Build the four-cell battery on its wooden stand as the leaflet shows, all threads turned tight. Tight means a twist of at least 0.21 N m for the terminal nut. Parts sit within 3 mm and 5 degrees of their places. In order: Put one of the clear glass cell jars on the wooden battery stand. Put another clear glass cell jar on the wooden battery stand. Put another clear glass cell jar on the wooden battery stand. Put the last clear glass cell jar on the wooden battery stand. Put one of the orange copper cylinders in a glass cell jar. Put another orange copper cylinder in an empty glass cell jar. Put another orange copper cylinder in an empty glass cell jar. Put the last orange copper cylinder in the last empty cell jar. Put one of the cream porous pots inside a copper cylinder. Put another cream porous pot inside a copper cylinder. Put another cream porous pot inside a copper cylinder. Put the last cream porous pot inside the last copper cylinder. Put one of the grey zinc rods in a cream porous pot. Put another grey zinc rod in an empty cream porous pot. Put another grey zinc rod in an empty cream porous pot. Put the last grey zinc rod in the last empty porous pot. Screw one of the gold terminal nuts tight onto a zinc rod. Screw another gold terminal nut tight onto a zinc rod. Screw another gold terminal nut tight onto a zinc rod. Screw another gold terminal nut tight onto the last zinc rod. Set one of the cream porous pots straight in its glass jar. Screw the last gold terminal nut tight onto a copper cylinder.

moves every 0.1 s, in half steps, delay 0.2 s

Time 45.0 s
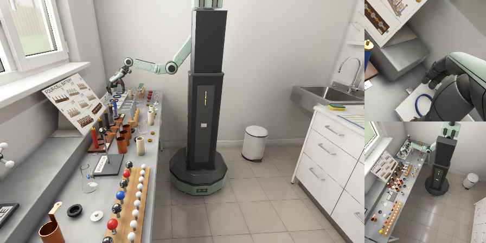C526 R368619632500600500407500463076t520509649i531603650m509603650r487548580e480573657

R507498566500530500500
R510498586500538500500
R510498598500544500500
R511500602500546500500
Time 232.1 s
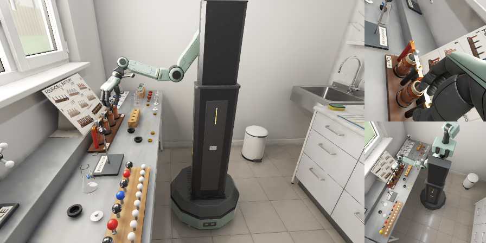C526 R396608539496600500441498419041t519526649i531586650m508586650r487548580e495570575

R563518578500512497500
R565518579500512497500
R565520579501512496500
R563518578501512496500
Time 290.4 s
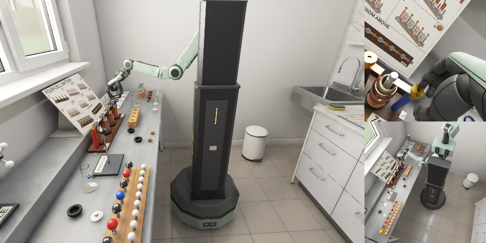C526 R376616599500600500400500493028t520533648i531581650m508577649r487549579e489566591

R480500449i500501501
R499500445
R511500441
R523500452t514511500
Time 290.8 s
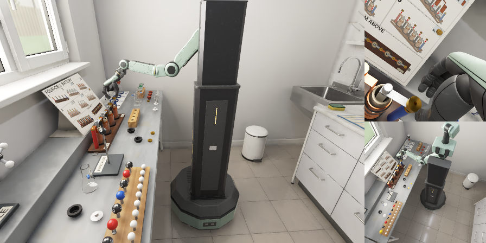C526 R370616593501600501400501493035t509526648i531580650m508580650r487549579e486564588

R537498475t509513499
R545502506t501503500
R534500534t498499500
R517500551
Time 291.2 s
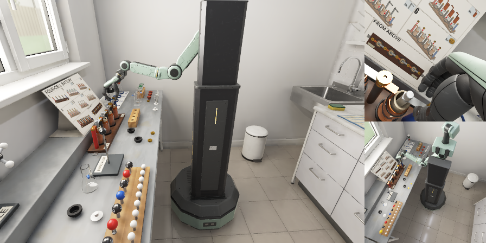C526 R377616584500600501400500493027t522534648i531580650m508580650r487549579e493569585

R503502565
R491504562m497486497
R479504552m498486496
R470502527i498490498m499496499
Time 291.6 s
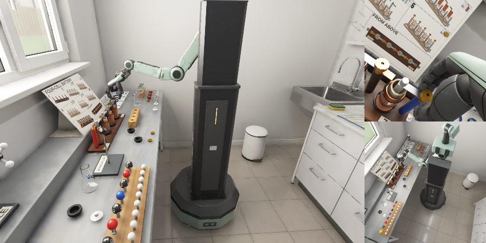C526 R378616593499600500400499492035t520532648i533588652m509585651r487549579e493569590

R463498494m500501500
R466498466i500499499m501503501
R480500449i500501500
R499500445
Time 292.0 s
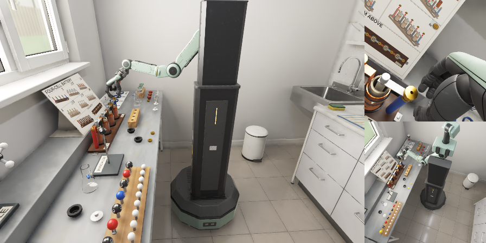C526 R372616597500600500400500493027t520532648i530579650m508578649r487549579e486563590

R513500442
R523498449t514511500
R537498475t510513499
R545504509t502503500
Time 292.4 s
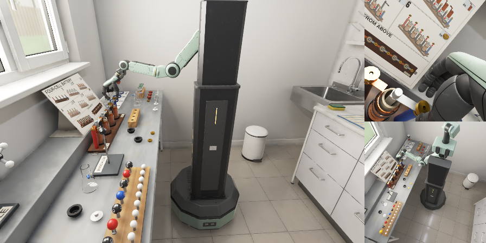C526 R373616587500600500400500493033t517527649i530580650m508580650r487549579e488566586

R532502535t498499500
R515498550
R504502564
R491504562m497486496
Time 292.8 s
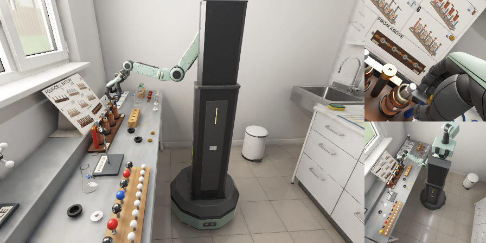C526 R379616587499600500400499492033t521533648i530580650m510589652r487549579e494570587

R479504552t499500500m498486496
R479500532i498490498m500496499
R486498511m501501501
R494500497i500499500m501503501
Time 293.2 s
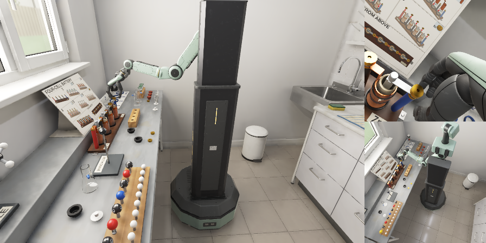C526 R376616599500600500400500493028t520532648i531581650m507577648r487549579e490566592

Ri500501501
hold
hold
R483498489
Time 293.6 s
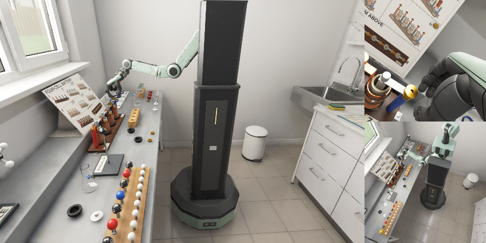C526 R375616599500600501400500493028t519532648i530580650m509580649r487549579e489566591

R470500473
R476500456
R492500449
R506500443t506504500
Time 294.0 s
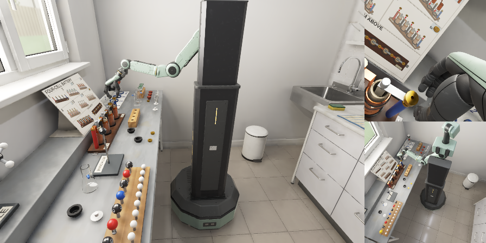C526 R371616595500600501400500493030t517531649i530580650m509580649r487549579e486563590

R519500445t513509500
R531498463t514514499
R547502493t505507499
R540502523t499500500
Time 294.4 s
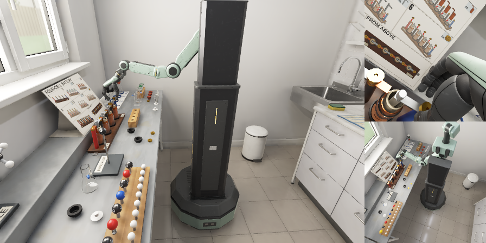C526 R373616585500600501400500493030t520531649i530580650m509580649r487549579e490567585

R523498545
R507500561t497498501
R496504566m497489498
R484504555t499499500m497485496
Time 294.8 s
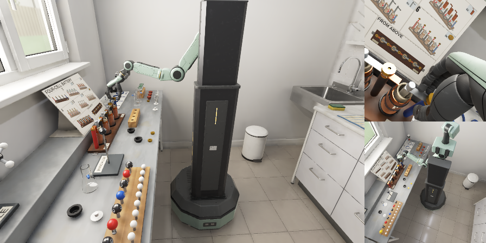C526 R379615589499600500400499492034t521533648i530580650m511592652r487549579e494570588

R473502538i498490498m499492498
R465498507i499491498m501500500
R463498477i500498499
R476500453i500501500m500503501
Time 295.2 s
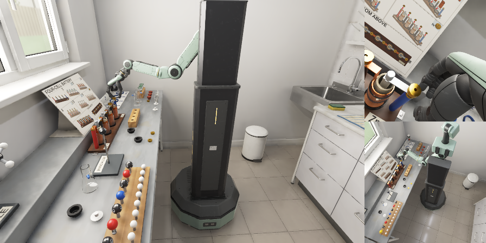C526 R375616599500600500400500493027t519532649i530580650m507577649r487549579e488565591

R493500445
R507498445t506503500m500501500
R517498446t513509500
R531498463t512514499
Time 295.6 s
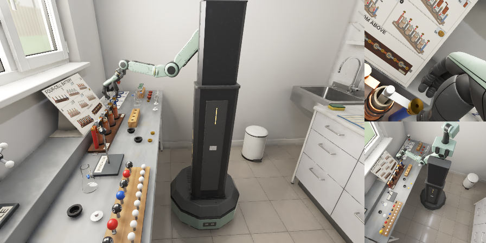C526 R371616591501600501400501493039t509522649i530580650m508580650r487549579e487564587

R547502493t504507499
R538502524t499500500
R523500545
R507500561t498498500
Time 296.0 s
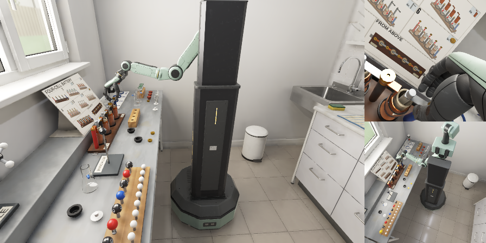C526 R378616585500600501400500493027t522534648i530580650m508581650r487549579e494570586

R497504565m498488497
R484504555t499499500m498485496
R474504540i498491499
R466500508i498491499m500500501
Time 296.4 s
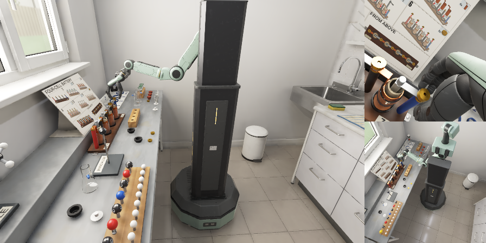C526 R378616595500600500400500492033t520532648i532588651m508581650r487549579e492568590

R463498477i500498500m500503501
R473500453i500501500
R492500446
R509498443
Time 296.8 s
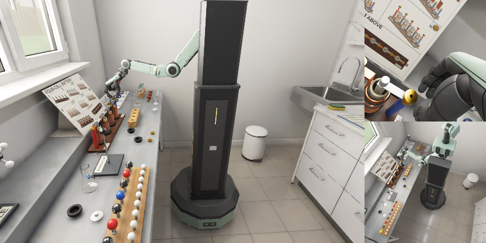C526 R371616596500600500400500493029t518531649i530579650m508580650r487549579e485563590

R519500445t513509500
R531498463t513514499
R545502494t505507499
R538502524t499500500
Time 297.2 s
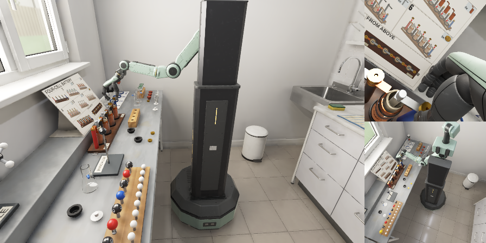C526 R373616585500600501400500493030t520531649i530580650m508580650r487549579e490567585

R523500545
R508500559
R497504565t499499500m499488497
R484504555m499484497
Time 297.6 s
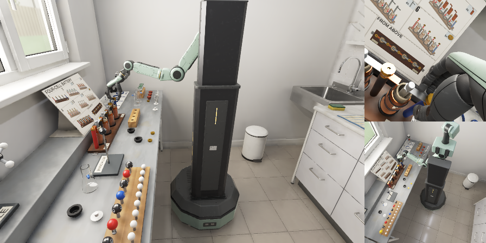C526 R379616589499600500400499492034t521533648i530580650m509592652r487549579e494570588

R473500541i497491499m500491498
R465498510i499491498m500499500
R463498477i500498500m500503501
R475500452
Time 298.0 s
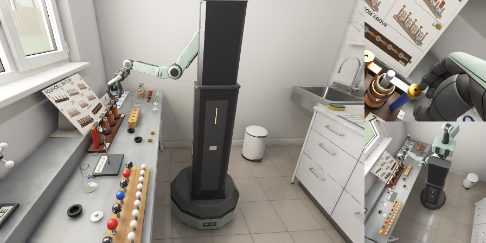C526 R375616599500600500400500493027t520533648i530580650m508576649r487549579e488565591

R493500445i500502500
R507500442i500501500m500501500
R517498446t512509500
R530498462t513513500
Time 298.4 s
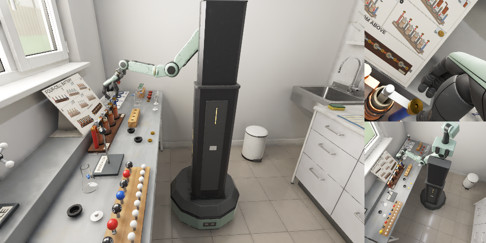C526 R371616591501600501400501493037t508523648i530580650m508580650r487549579e487564587

R545502492t504506500
R540502526t499500500
R522500548
R507500561
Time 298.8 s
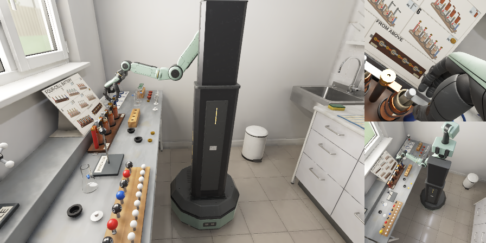C526 R378616585500600501400500493027t522534649i531580650m508580650r487549579e494570586

R496504566t499499500m498489497
R483504557m498484496
R476502541500502500500i497492498m499490497
R486498503500486506500i498491498m500499500
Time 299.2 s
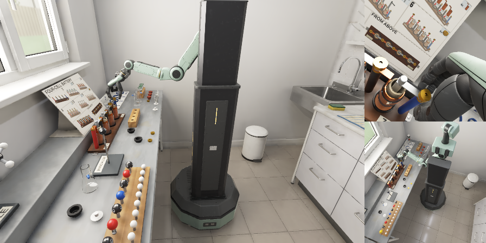C526 R378616595500600500400500492034t520532649i533588651m508582650r487549579e492568590

R499498470499470510500i500498500m501503501
R503500460500464508500i500501500
R503500469500466503500
R503500486499480501500i500499500m500501500
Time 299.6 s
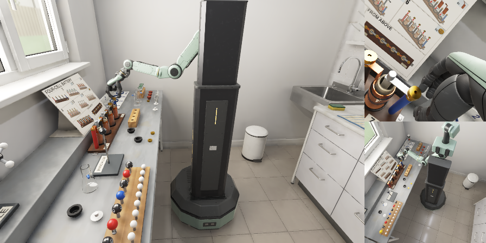C526 R375616595495600499403495478029t520532649i530581650m508579650r487549579e491567592

hold
hold
hold
Rt500502500i500498500m500499500
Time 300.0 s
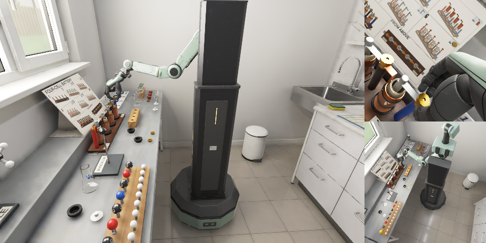C526 R376616592494600499406494466029t520532649i530580650m508580650r487549579e490566592

R499500501t500505500i500495500m500495500
R500500503i500495500
R500500503500502500500t500504500i500495500m500495500
R500500500501520499500t500504499i500497499m500498499
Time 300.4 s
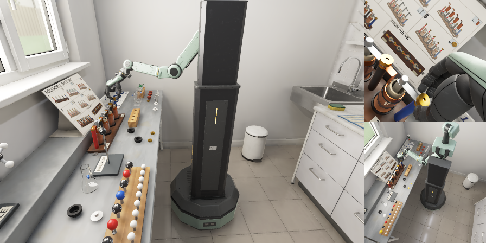C526 R376616592494600498406494466023t520535649i531577650m508578650r487549579e490566592

R501500499501538499500t501515495i499492497m499493497r500500498
R501500499500550500500t502526491i498487496m499489495r500500496
R501498499500554500500t504529489i498486495m499487494
R500498497501556501500i497486495m499486494r500500497
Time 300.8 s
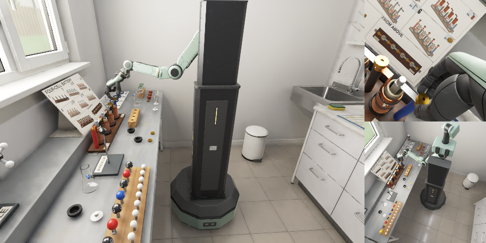C526 R376616592495600500401495485019t519537648i531574650m508576649r487549578e493569589

R499498499501558501500i497486495m499485494r500500497
R500498500500556500500t509528490r500500497
R500498500500554500500t511528490r500501497
R499498499501554499500r500501497
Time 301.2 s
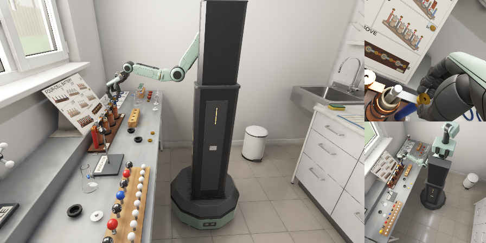C526 R376616591495600502404495528016t514539647i531573649m507576649r487549573e494570583

R499498499501556499500
R499498499501554501500t514528490r500501497
R500498500501550501500
R497496497500546500500
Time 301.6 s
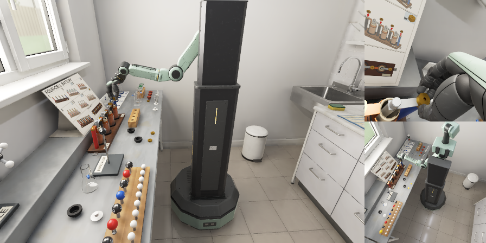C526 R375616591496600503423495563016t512539647i532573649m507575649r487550570e489566577

R496496496500538500500t516528489i496484494m500489495r499501499
R497498497501522499500
hold
hold
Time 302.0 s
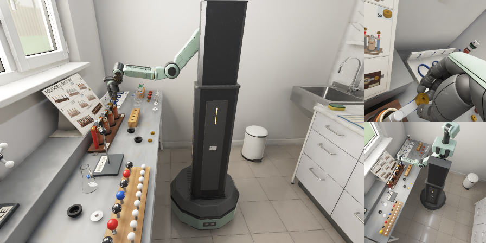C526 R376616591497600505446494584016t515539648i531574650m507573649r486551568e483561574

Rt512523492i497487495m500491496
Rt505509498i499495499m500497499
Rt499500500i500499500m500501500
Rt500499500i500501500
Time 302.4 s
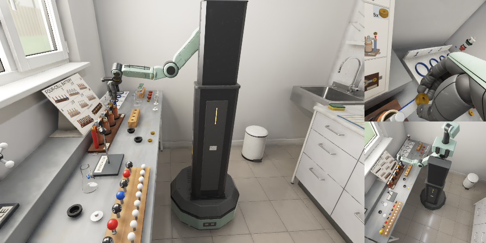C526 R376616591498600505447494584017t515538648i531575650m507573649r486551568e483561574

hold
Rt501500500m500501500
Rt501498500i500502500m500502500
R499500499t502495500i500505500m500505500r500499503
Rt504495500m500506500r500499506
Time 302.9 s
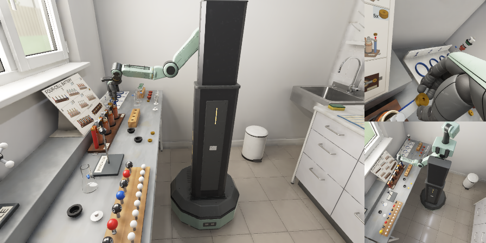C526 R375616591498600505447494585022t514536648i531577650m507576649r486551568e482561574

Rt504498501i500502500m501504500r501499506
Rm501501500r501499506
Rr500499506
Rm500499500r500499505
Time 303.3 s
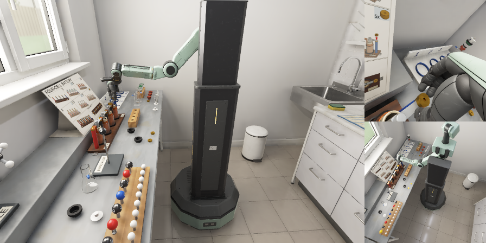C526 R375616591498600505447494584031t518531648i531581650m508582649r486550574e482560574

Ri499500500
hold
R500500500500498500500
R503498500497478500500
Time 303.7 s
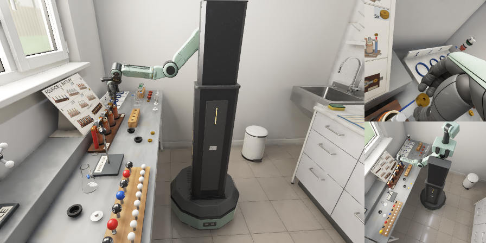C526 R375616591498600505447494584030t519532649i531581650m508581649r487549580e482560574

R506498503497454500500
R506500503499442501500
R504500501499438501500
R501500501500438500500
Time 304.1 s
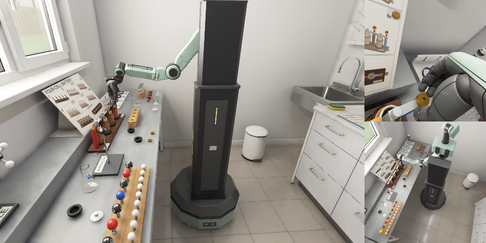C526 R376616591497600503425495566030t519532649i530581650m508581649r487549580e489566578

R500500503500440500500
R499500501499440501500
R501500501499442501500
R501498501497442500500
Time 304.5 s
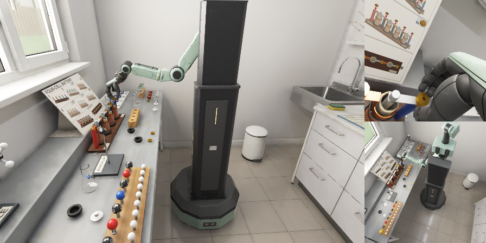C526 R376616591496600502403495525030t519532649i530581650m508581649r487549580e494570584

R500498503497442500500
R497500503499444501500t500502500i500498500m500499500
R499502501500454500500t500506500i500495500m500496500
R501500501499468499500i500495500
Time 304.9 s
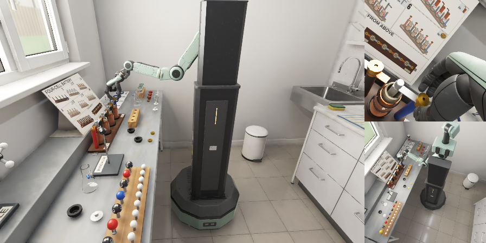C526 R376616592495600500402495481029t519532649i530580650m508581649r487549580e492568590

R501498499499484499500t500505500i500494500m500496500
R501498499499498499500t500500499i500497500m500496501
R500500500500516500500t501506498i500497499m500498499
R501500499500532500500t502518495i499492497m500493497r500500497
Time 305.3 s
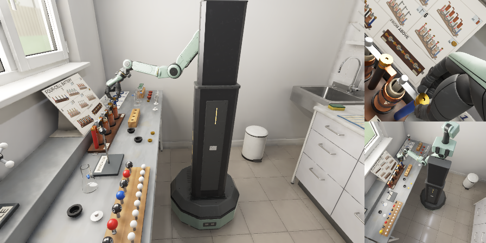C526 R376616592496600499406496467021t519536649i531576651m508577650r487549580e490566592

R501500499500542500500t503528490i498487495m499489494r500500496
R501498499500548500500t505530489i498486495m499486494
R500498500501550501500r500500497
R499498499501550501500t509528490m500485494r500500497
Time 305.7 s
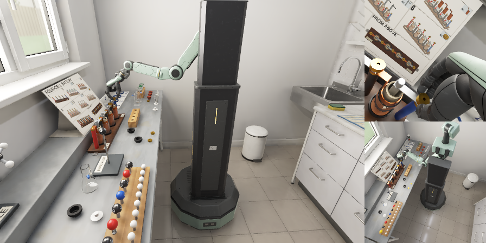C526 R376616591496600499400496496017t515539648i531574650m508577650r487549576e493569588

R499498499501550501500t510528490r500500497
R499498501500552500500m499484493r500501497
R499498501500552500500
R500498503500550500500t510528490r500501497
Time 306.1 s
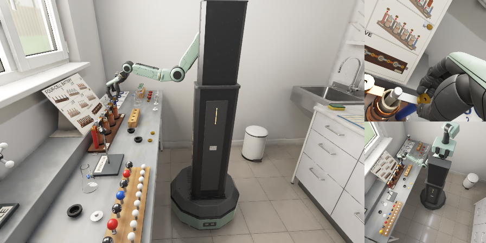C526 R376616591495600501406495534017t515539648i532572649m508578650r487549572e494570582

R500498503500544500500
R499498499501536499500t513529490i496487496m500486494r500501497
R499498499503522500500
hold
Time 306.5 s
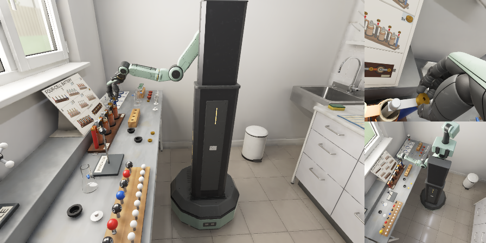C526 R375616591496600502422495562016t517539648i532573649m507576649r487550569e490567578

R503500503500502500500
hold
Rt505522493i498490497m500488495r500501500
Rt502507498i499497499m500496499r500501500
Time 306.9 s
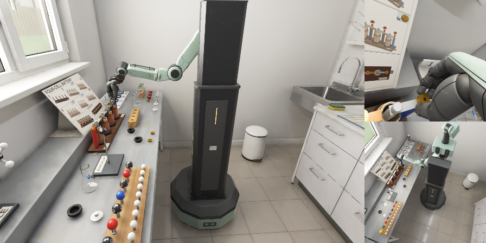C526 R375616591496600503424495565016t519539648i531573650m507577650r487551568e490567578

Rt500499500i500501500m500501500r500499500
Rr500499500
hold
Rt500500499i499500500m500501500
Rt500498500i499502500m500503500
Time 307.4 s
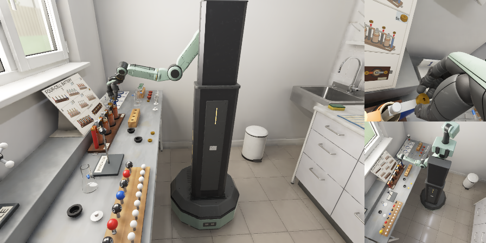C526 R375616591496600503424495565021t519536649i532575650m507578650r487551568e490567578

Rt500495500i499506500m500505500r500499503
Rt500495500i499506499m501503500r500499506
Rt500497500i500504500m501501500r500499506
Ri500501500m501499500r500499507
Ri500499500r500499506
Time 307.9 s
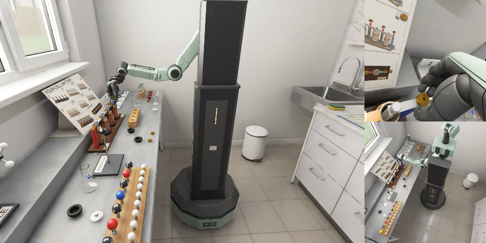C526 R376616591496600503424495565031t519532648i530581650m508582650r487549572e490567578

Rm500499500
Rr500500502
hold
R500498500500496500500
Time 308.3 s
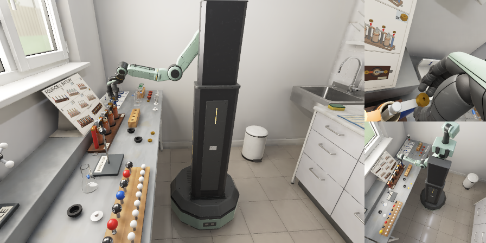C526 R376616591496600503424495565031t519531648i531581650m508581650r487548579e490567578

R501500501500474500500
R501500504500452500500
R501500504500442500500
R500498503500442500500
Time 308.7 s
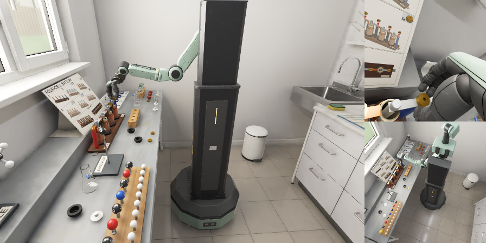C526 R376616591496600503413495549031t519531648i531581650m508581650r487548579e492569580

R500500503500442500500
R500500503499442501500
R500500503497442500500
R500498503497442500500m500499500
